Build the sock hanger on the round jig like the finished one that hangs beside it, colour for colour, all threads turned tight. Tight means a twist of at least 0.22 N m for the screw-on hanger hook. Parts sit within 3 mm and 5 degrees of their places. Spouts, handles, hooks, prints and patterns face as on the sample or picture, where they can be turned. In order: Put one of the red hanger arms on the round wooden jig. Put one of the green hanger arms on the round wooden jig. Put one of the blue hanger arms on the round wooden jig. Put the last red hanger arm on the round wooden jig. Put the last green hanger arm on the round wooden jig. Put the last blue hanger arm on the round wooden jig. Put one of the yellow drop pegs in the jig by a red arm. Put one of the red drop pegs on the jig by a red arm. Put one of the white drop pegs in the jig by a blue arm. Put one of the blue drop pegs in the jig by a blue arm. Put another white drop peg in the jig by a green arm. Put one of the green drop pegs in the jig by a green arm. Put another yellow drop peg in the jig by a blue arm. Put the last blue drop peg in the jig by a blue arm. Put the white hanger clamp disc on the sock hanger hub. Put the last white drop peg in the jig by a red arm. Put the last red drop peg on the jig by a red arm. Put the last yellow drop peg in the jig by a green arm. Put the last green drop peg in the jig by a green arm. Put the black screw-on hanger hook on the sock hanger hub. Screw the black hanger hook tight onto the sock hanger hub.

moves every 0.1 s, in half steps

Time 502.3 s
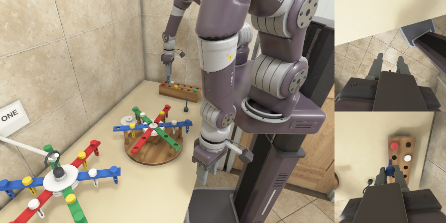C534 R500626540500600501526499597023e526510511 L528622344500600500571500570038e524495341

R450468391498490499500
R447480380497486501500
R446484378497484501500
R446488378497484501500
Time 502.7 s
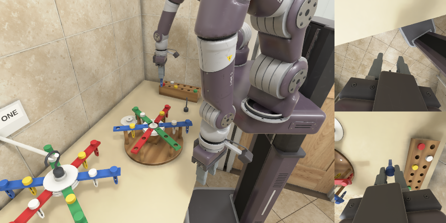C534 R489620516500600501516499599023e519503496 L528622344500600500571500570038e524495341

R446488378499484502500
R445488379499484502500
R445488379498482499500
R444488377498482499500
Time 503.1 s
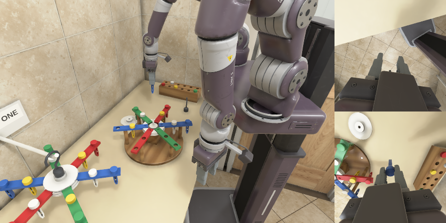C534 R477618491500600501505499600023e512501479 L528622344500600500571500570038e524495341

R444488377497482501500
R445488379497482501500
R445488379497482501500
R443488379497482501500
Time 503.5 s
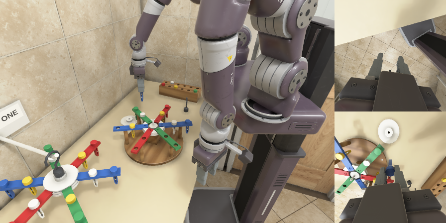C534 R465616465500600501491499600023e508503463 L528622344500600500571500570038e524495341

R443490379497484501500
R443490379499484502500
R445492379499486502500
R446500382497488501500
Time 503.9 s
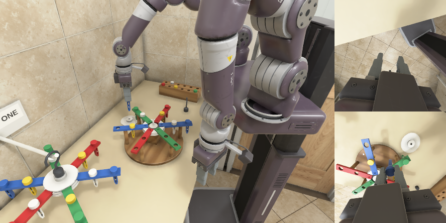C534 R453614439500600501480499598023e504509448 L528622344500600500571500570038e524495341

R451512389497490501500
R464526421499492502500
R481532454
R492522480497498501500
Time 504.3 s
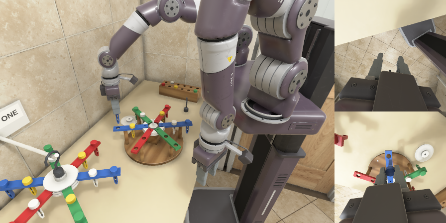C534 R445618422500600501475499597023e499521439 L528622343500600500571500570038e524495341

hold
hold
hold
hold
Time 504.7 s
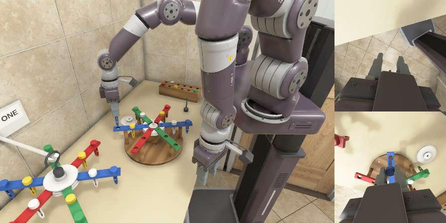C534 R445619421500600500474500597023e499522438 L528622343500600500571500570038e524495341

hold
hold
R502498505
hold
hold
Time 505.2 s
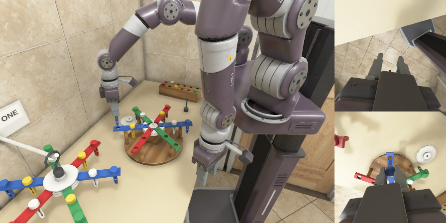C534 R444619421500600500475500597023e499522439 L528622343500600500571500570038e524495341

hold
R502504501
R501514503
R501532503
R501550503
